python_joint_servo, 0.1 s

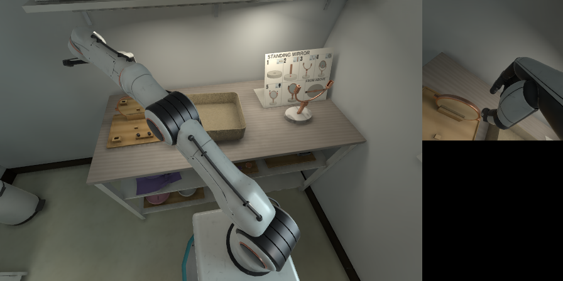R joints -37 54 37 -53 73 26, 787 424 1018, 7 -11 -99, 100 -4 7, 24, tips 21 35 176, 22 99 178, 9 61 105, -14 57 93, -30 55 85. Torso joints 468. Base. Camera 15 147 1526, 59 -10 -80, -16 -99 0
arm.servo_j([-0.647, 0.939, 0.641, -0.932, 1.280, 0.450])
arm.gripper.move(0.024)
arm.move_thumb(0.021, 0.035, 0.176)
arm.move_index(0.022, 0.099, 0.178)
arm.move_middle(0.009, 0.061, 0.105)
arm.move_ring(-0.014, 0.057, 0.093)
arm.move_little(-0.030, 0.055, 0.085)
torso.move(0.468)
base.move(0.000, 0.000, 0.000)

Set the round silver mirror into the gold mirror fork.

arm.servo_j([-0.678, 1.019, 0.569, -0.952, 1.274, 0.498])
arm.move_thumb(0.021, 0.034, 0.177)
arm.move_index(0.021, 0.098, 0.178)
arm.move_little(-0.030, 0.055, 0.084)
